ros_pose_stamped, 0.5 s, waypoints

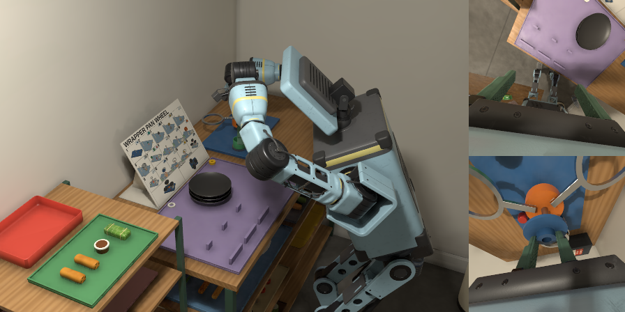R 492 -663 992, -17 -43 -89, 93 -36 0, 33. L 426 76 1266, 0 0 -100, 0 -100 0, 110. Base. Camera 286 1674 2193, 9 -84 -54, -99 -10 0
right_pose: {position: {x: 0.4924, y: -0.6633, z: 0.9924}, orientation: {x: 0.801, y: 0.549, z: -0.198, w: 0.134}}
right_gripper: {position: 0.0331}
left_pose: {position: {x: 0.4255, y: 0.0760, z: 1.2662}, orientation: {x: 1.000, y: 0.000, z: 0.002, w: 0.001}}
left_gripper: {position: 0.1100}
base: {forward: 0.0000, left: 0.0000, turn_left: 0.000}

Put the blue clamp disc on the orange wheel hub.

right_pose: {position: {x: 0.4955, y: -0.6655, z: 0.9886}, orientation: {x: 0.796, y: 0.556, z: -0.196, w: 0.137}}
right_gripper: {position: 0.0000}
left_pose: {position: {x: 0.4249, y: 0.0764, z: 1.2660}, orientation: {x: 1.000, y: 0.000, z: 0.002, w: 0.001}}
